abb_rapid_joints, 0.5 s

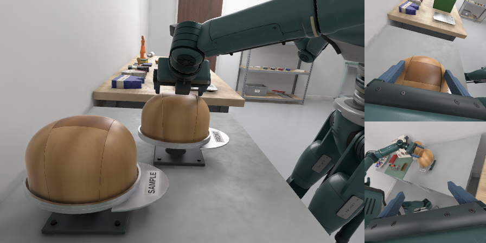R joints -1 56 32 143 -68 82 6, 299 -202 373, 30 77 -56, 77 -54 -34, 110. L joints 71 65 -89 86 -40 48 -80, 517 252 185, 25 -77 -58, -95 -31 0, 100. Torso joints 467. Base. Camera 366 857 326, 21 -92 -34, -97 -25 7
T_ROB_R: MoveAbsJ [-0.5,56.3,31.6,142.6,-68.2,82.0,5.6], vmax, fine, tool0;
T_ROB_R: g_MoveTo 110.0;
T_ROB_L: MoveAbsJ [71.3,65.1,-89.3,86.1,-40.1,47.9,-80.3], vmax, fine, tool0;
T_ROB_L: g_MoveTo 100.0;
Set_torso [467.3];
Set_base [0.0,0.0,0.0];

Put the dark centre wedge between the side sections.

T_ROB_R: MoveAbsJ [-0.5,56.3,31.7,142.7,-68.2,82.0,5.7], vmax, fine, tool0;
T_ROB_L: MoveAbsJ [72.5,67.1,-88.8,87.3,-40.5,49.4,-79.4], vmax, fine, tool0;
T_ROB_L: g_MoveTo 103.7;
Set_base [-0.1,-0.2,0.0];
